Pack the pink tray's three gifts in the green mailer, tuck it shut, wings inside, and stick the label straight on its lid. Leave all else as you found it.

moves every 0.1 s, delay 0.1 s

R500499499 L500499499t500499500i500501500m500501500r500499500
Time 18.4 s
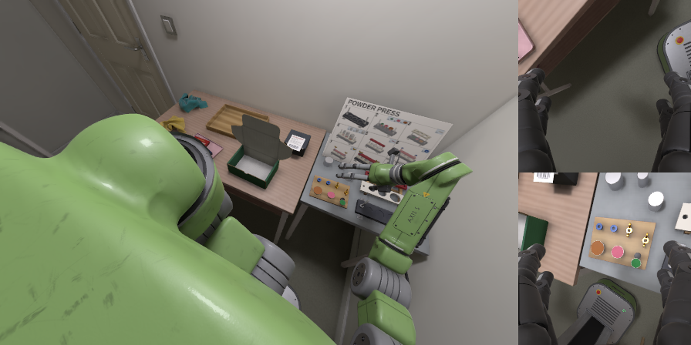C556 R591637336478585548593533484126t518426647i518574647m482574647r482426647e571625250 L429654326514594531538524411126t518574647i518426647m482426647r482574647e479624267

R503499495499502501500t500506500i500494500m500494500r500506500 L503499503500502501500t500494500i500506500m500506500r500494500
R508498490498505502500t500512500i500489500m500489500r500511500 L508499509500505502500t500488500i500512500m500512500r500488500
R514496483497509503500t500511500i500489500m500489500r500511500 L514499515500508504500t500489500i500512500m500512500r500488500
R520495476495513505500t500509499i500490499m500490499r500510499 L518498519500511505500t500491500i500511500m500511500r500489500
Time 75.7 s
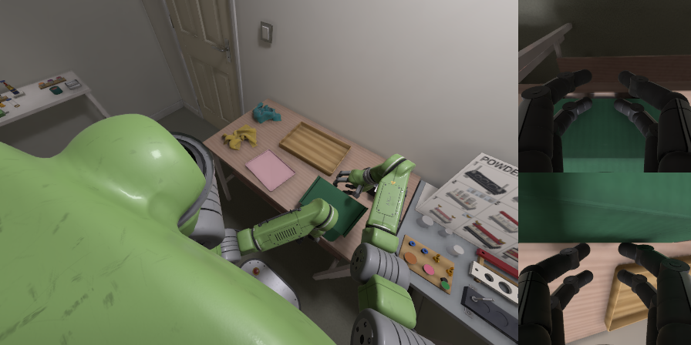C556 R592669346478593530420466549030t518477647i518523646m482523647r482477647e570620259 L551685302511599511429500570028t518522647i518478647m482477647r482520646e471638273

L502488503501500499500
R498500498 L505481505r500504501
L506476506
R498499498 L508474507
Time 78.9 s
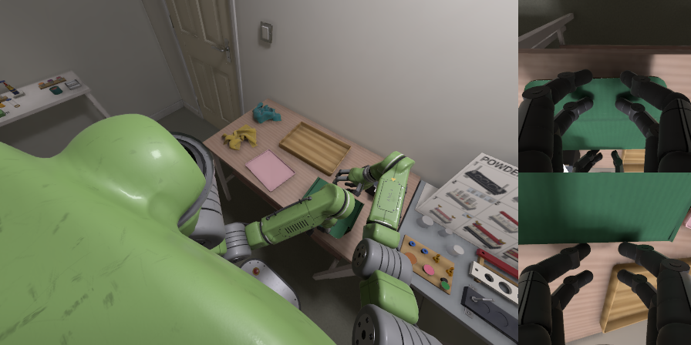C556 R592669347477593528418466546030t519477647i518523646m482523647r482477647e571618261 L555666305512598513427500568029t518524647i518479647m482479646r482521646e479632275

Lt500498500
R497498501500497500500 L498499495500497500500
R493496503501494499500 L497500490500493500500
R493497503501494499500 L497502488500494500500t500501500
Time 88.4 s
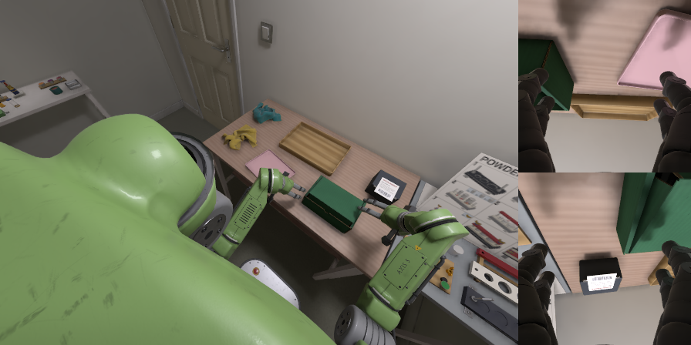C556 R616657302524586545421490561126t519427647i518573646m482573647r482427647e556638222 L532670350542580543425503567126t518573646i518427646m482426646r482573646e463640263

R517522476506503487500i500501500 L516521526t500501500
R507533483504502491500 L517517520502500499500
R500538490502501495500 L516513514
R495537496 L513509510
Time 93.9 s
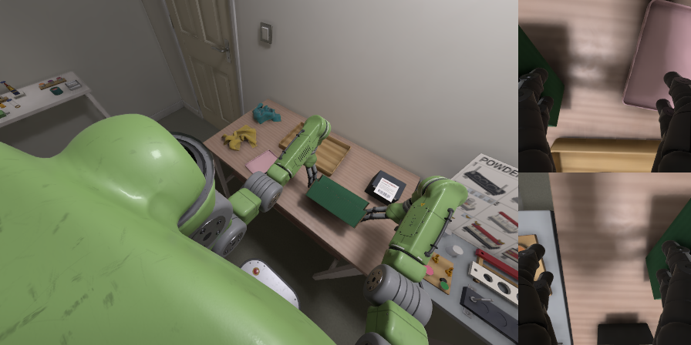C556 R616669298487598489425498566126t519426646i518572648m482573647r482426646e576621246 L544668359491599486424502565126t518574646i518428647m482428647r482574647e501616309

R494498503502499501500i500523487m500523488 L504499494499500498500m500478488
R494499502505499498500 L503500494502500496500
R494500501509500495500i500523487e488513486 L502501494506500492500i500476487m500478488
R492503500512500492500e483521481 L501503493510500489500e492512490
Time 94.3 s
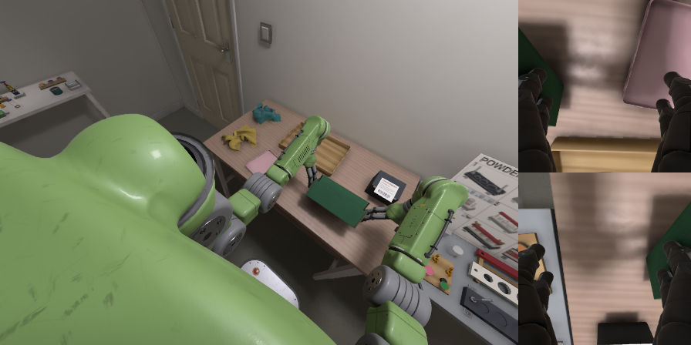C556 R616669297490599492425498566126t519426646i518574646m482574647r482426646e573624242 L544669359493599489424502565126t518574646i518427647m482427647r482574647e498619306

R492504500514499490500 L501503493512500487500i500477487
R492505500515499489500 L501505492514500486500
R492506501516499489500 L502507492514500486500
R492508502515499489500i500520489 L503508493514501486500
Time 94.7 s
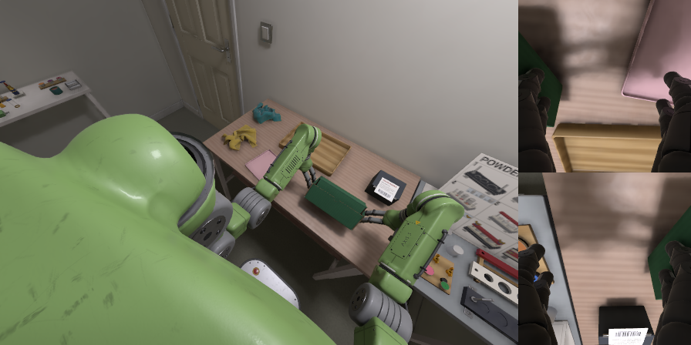C556 R617671297507599511424498565126t519426646i518575646m482576646r482426646e564635232 L544671360510599508424502565126t518574646i518425646m482425646r482574647e488628295

R492509502515499489500m500519489 L503509493514501486500
R492510502516499489500i500519489 L503509493513500486500i500480488m500481490
R492511501516499489500 L503510493513500486500
R492511501515499489500i500519489m500519489 L503511493513501487500m500482490
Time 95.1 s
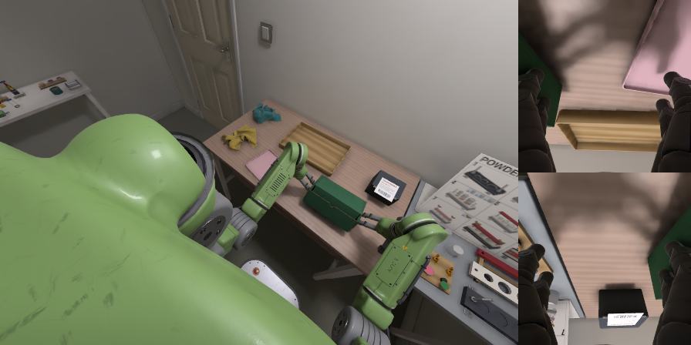C556 R616675297524592531424498565126t519426646i518575646m482575646r482426646e553642219 L544674360527592528425502566126t518574646i518425646m482425646r482574647e478636282

R493511502514499490500i500519490m500519489 L503511493512501487500
R493510503512499492500e487503484 L503510493510501489500i500480489e481514477
R494508502509499494500 L502509494508501491500i500480489m500482490
R497504500506499496500 L501505497
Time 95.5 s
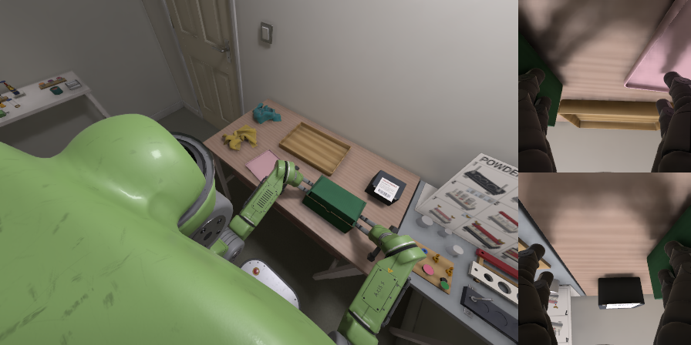C556 R617679297536581546423498564126t519426646i518574646m482574646r482426646e546644209 L544678360540581543425502567126t518574646i518426646m482426647r482574647e470641273

R500501498m500519490 L498500500
R503497496i500518491 L496497503i500481490
R505495494i500515492m500515492 L494495504i500484491m500486492
R503495496i500510494m500510494 L496495502i500488493m500491494
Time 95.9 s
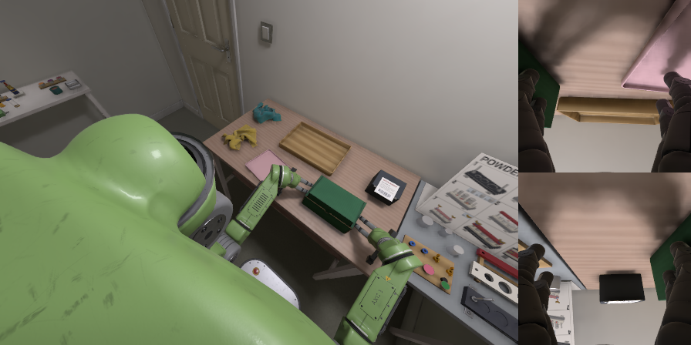C556 R618679296538579549423498564126t519426646i518584643m482584642r482426646e544644208 L542679361543579544426502567126t518574646i518417642m482417643r482574647e470641272

Ri500505496m500504497 Li500493496m500496497
Ri500501499m500501500 Li500498499m500500499
Ri500499500m500498501 Li500501500m500503501
Rt500500501i500496502m500496503 Li500503501m500505503
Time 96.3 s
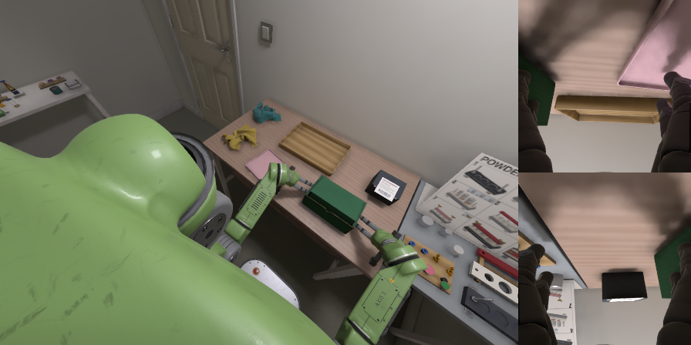C556 R619678295538579549423498564126t519426646i518586641m482586641r482426646e545644208 L541678362543579544426502567126t518574646i518414641m482414640r482574647e470641272

R499499499i500494503m500494503 Li500504502m500509505
Ri500491504m500491504 Li500508504m500510505
R499503499i500492504m500491504 L499503499i500509505m500508504
R500507499i500494503 L499507499i500508504
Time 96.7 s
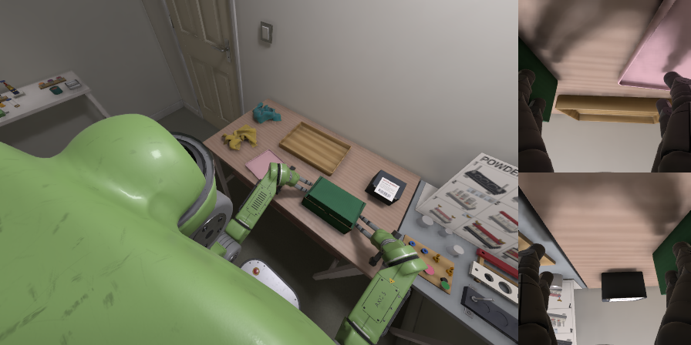C556 R619678295538578549423497564126t519426647i518579644m482578645r482426646e544644208 L542678362543579544426503567126t518574646i518420644m482423645r482574647e470641272

R501508498 L498507501
R503504497i500498501 L496504503
R502501497
L498500500
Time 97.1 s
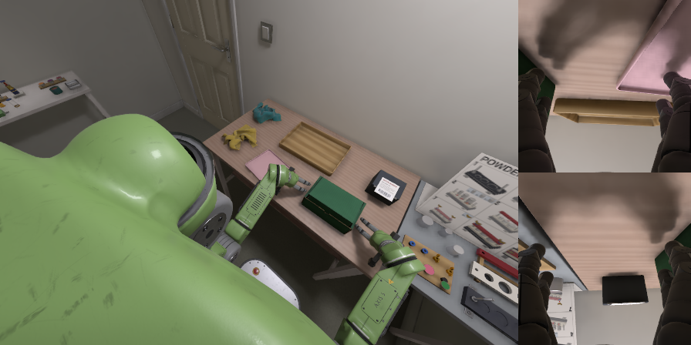C556 R619681294538578549423497563126t519426647i518575647m482574647r482426646e544644208 L541680362543579544426503567126t518574647i518426647m482426646r482574647e470641272

hold
R500499499
Rt500501500i500499500m500499500r500501500 Lt500499500i500501500m500502500r500499500
R501494501t500507500i500493500m500493500r500507500 L500493499t500494500i500507500m500508500r500493500
R503486502t500512500i500488500m500488500r500512500 L500485499499500501500t500488500i500512500m500513500r500488500
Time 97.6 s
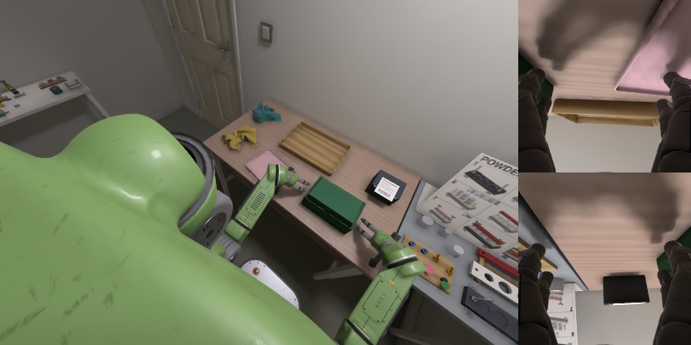C556 R620681294538579549423497564126t519427647i518573647m482573647r482427647e544644208 L540680362543579544426503567126t518573647i518427647m482428646r482573647e470641272

R506477505499497498500i500489500m500489500r500512500 L501474499497499503500t500489500i500511500m500512500r500489500
R508472508498494495500t500508499i500489499m500489499r500511499 L502464499496499505500t500491500i500511500m500512500r500489500
R508475510497491492500t500506500i500489500m500489500r500511500 L505460496494499506500t500494500i500511500m500512500r500489500
R507483510496488490500t500505500i500489500m500489500r500512500 L509459492494500506500t500495500i500510500m500505500r500490500
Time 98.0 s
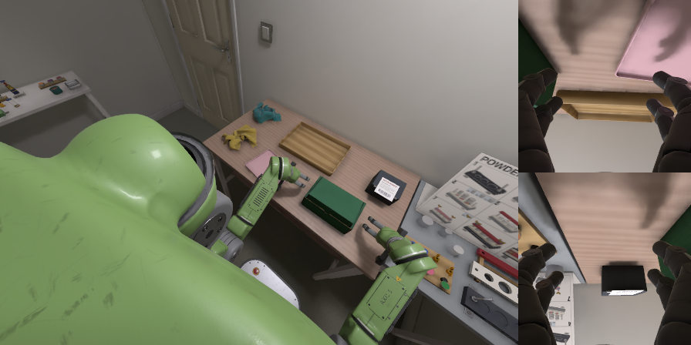C556 R623671297539577550419502559102t519440647i518558647m482558647r482443646e548643212 L541669362539583541425502566101t518559647i518442647m482443647r482558647e474638278

R507489510495487488500t500506500i500488500m500488500r500513500 L517465485493500506500t500495500i500504500m500505500r500496500
R506492510495487488500t500507500i500489500m500488500r500512500 L524474478493499507500t500493500i500503500r500497500
R505493509495487488500t500508500i500489500m500489500r500505500 L529485473494499507500t500497501i500510500m500512500r500490500
R505492509495487487500t500509500i500495500m500495500r500505500 L531493470494500506500t500504500i500499500m500501500r500501500
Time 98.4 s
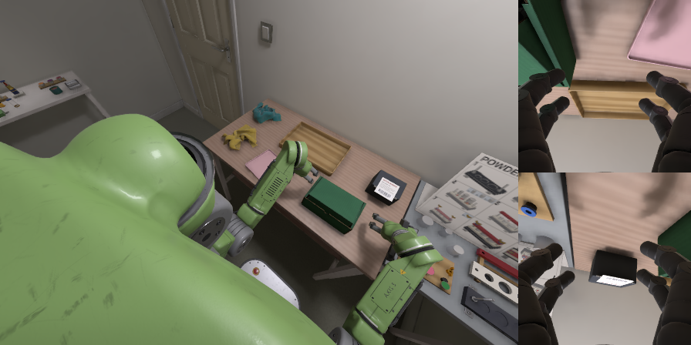C556 R626666302542574552411521542080t519448647i518544647m482544647r482457647e550643214 L549656355530589533424501565087t518552647i518449647m482450647r482551647e482633285

R506492510494487487500t500509500i500496500m500497500 L532497470494500505500t500499500i500499500r500501500
R506493510494487487500t500509500 L532498470494499505500t500497499
R505493510494487487500t500503500i500488499m500488499r500511499 L532498470494499505500
R504493510495487487500i500499500m500499500r500501500 L531498470495500505500
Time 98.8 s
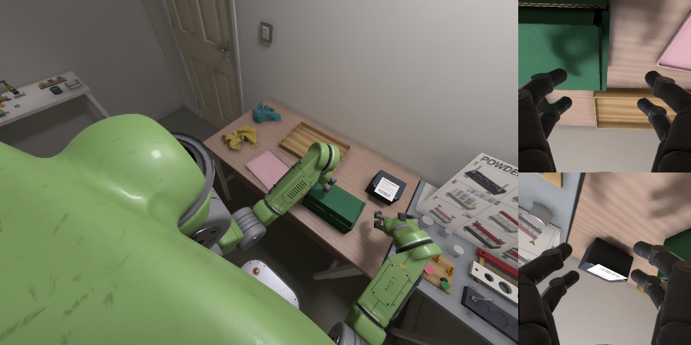C556 R628664306545571554411541521064t519459647i518539647m482539647r482461646e552642217 L563655342522594526423500564085t518551647i518450647m482451647r482550647e492629287

R503494510495488487500t500502499 L529501473495500504500
R501497510494488487500 L525505476495500504500
R499498512493488487500t500502500 L516510484
R497499513493488487500 L505514492
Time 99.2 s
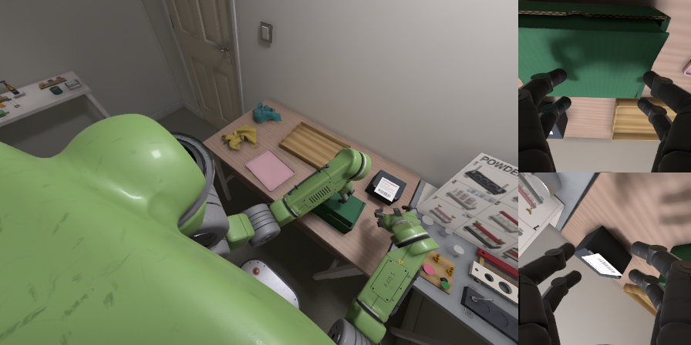C556 R629662311548567557419558501061t519461646i518538647m482538647r482462646e552642219 L574657331515597519423499564084t518550647i518450647m482451647r482550647e501626288

R496500513494489487500 L499514498
R495500513494489486500 L497511499
R496500513493489486500 L497509499
R496501513493489486500 L498508499
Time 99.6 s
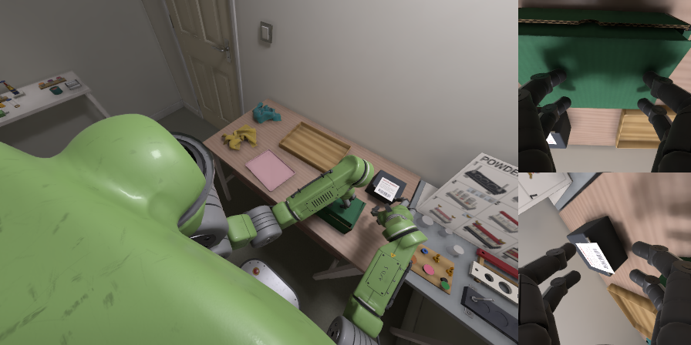C556 R628662317552562559433572482061t519461647i518538647m482539647r482461646e553642220 L575662330516597519423500564084t518550647i518449647m482451647r482550647e499629287

R496501513493489486500 L499505499i500501500
R496501513493489486500 L499502499
R496501512494490488500
R496500510495492490500 Li500501500
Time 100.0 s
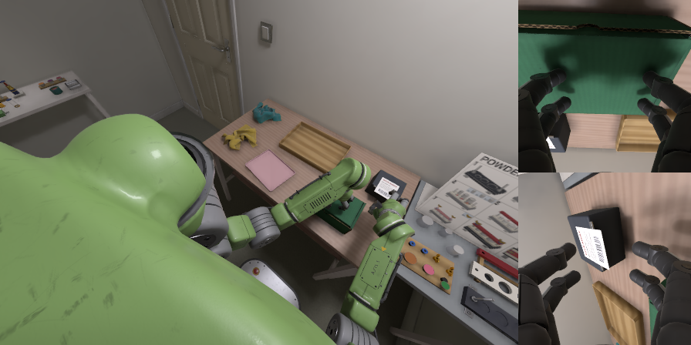C556 R627663323554558561453581464061t519461647i518538647m482539647r482461646e553642221 L575664329516597519423500564084t518550646i518449647m482451647r482550647e499629286

R497500506497495493500
Li500502499
hold
R500498499500500500500
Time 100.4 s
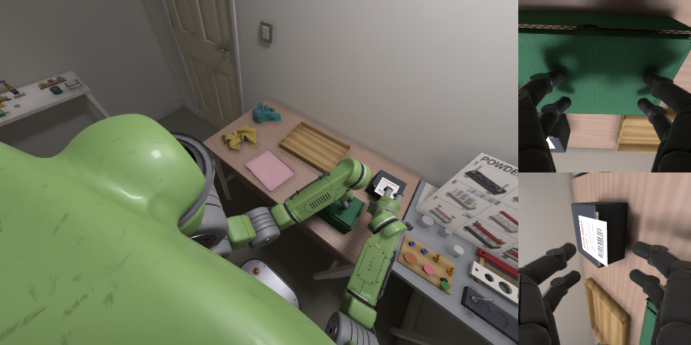C556 R626663325555556562462583458061t519461647i518538647m482539647r482461646e552642222 L574664329516597519423500564083t518550646i518451646m482451647r482550647e499629286

Li500499500
Rt500501500i500499500m500499500r500501500 Li500499501
R500501500t500507500i500493500m500493500r500507500 L499501499
R500503501t500512500i500488500m500488500r500512500 L498504498
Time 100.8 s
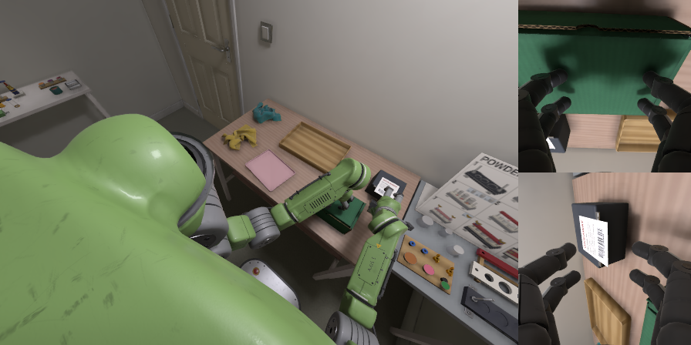C556 R627663325555556562462583458060t519462647i518538647m482538647r482462646e553642222 L574664329516597519423500564083t518550646i518451646m482451647r482550647e499629286

R501504501t500512500i500488500m500488500r500512500 L498507498i500499500
R501504501t500513500i500488500m500488500r500512500 L499507499
R501505501t500512500i500487500m500487500r500512500 L499506499
R500505501t500506498i500492498m500492498r500508498 L499505499
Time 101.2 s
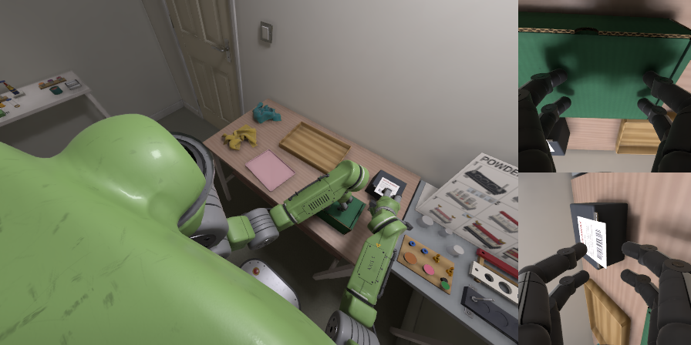C556 R627665326555556562462583458030t519478647i518524647m482524647r482476647e553642222 L574667329516597519423500564083t518550647i518451647m482451647r482550647e498631286

R500505501t500501500i500499500m500499500r500501500
R501505501t500502500i500497500m500497500r500503500 L499503499500500501500
R501503501t500511497i500484495m500484495r500515495 L499499499
Rt500501500i500499500m500499500r500500501 L499492499i500498501
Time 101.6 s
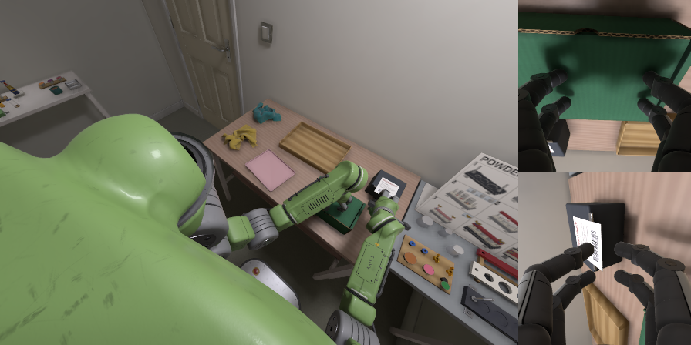C556 R628667327555556562462583458019t519483646i518518646m482518646r482482646e554642223 L575667329516597518423501564083t518550646i518451646m482451647r482550647e498630286

Rt500498501i500502501m500502501r500499501 L495482503
Rt500496502m500506503 L490474507i500501500
Ri500502501m500502501 L483475513i500501500
L478481518
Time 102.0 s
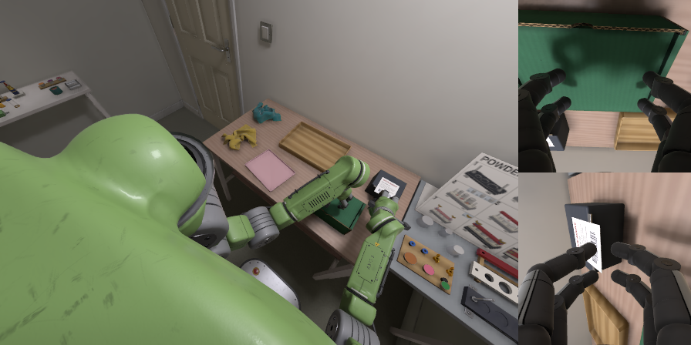C556 R628667327555556562462583458016t519484647i518516646m482516647r482484646e553642223 L571659331516597519423500564084t518550646i518449647m482451647r482550647e497628287

L479487517
L484492512
L491495507
hold
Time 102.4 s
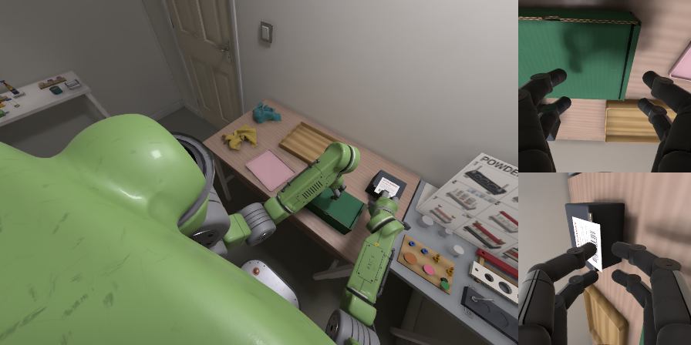C556 R628667327555556562462583458016t519484647i518516647m482516647r482484646e553642223 L564654337516597519423500564084t518550646i518450647m482451647r482550647e495627288

hold
R503504504
R507508509
R511509512
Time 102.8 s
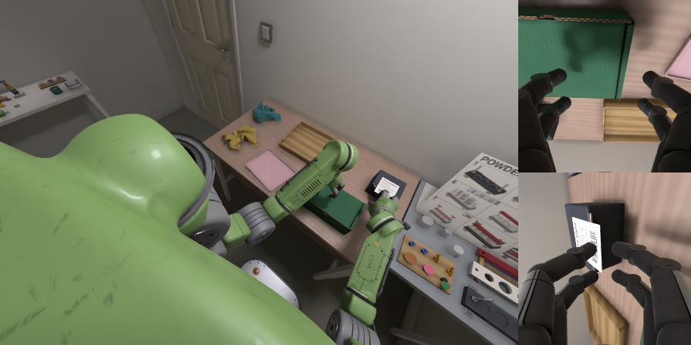C556 R629668328555556562462583458016t519484647i518516647m482516647r482484646e555642225 L564654338516597519423500564084t518550646i518450647m482451647r482550647e495626289

R512507513
R511503512
R509500510
R505499505
